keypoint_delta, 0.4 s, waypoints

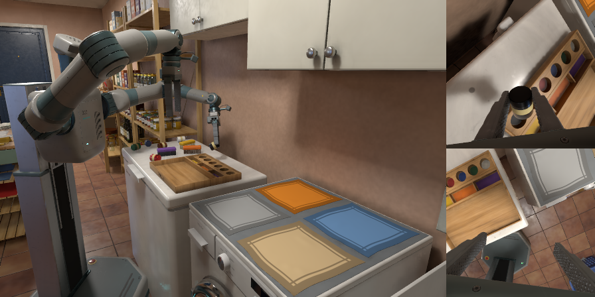R -190 157 1109, 0 100 0, -6 0 -100, 128. L -35 403 1553, 7 89 -46, -10 -45 -89, 41. Base. Camera 505, 0 27 96, 100 0 0

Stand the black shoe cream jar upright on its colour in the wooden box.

R500500500500500499500500499 L437515515536466474581458452 B500500500
